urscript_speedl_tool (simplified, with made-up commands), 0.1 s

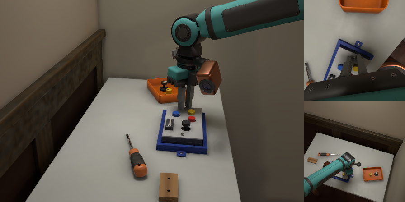R 110 418 889, 0 100 0, 84 0 54, 17. Camera 470, 1 42 91, 100 -3 0

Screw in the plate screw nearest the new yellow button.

speedl(in_tool([0.000, 0.000, 0.000, -0.01, -0.01, 0.03]), a=5)
rq_move(255)
